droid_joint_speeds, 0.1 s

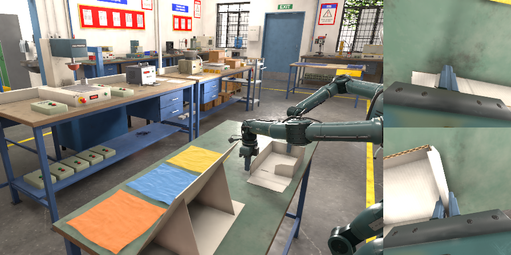R joints 94 45 -120 98 -91 62 -127, 462 -237 38, 0 0 -100, -1 -100 0, 9. L joints 78 5 -98 45 89 -76 40, 583 61 26, -1 0 -100, -1 -100 0, 0. Torso joints 402. Base. Camera 214 1141 621, 50 -80 -33, -84 -54 1

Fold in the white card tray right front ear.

[0.00, 0.00, 0.00, 0.00, 0.00, 0.00, 0.00, 0.94, 0.01, 0.05, -0.02, 0.39, -0.08, 0.00, 0.36, 1.00, 0.000, 0.000, 0.000, 0.00]
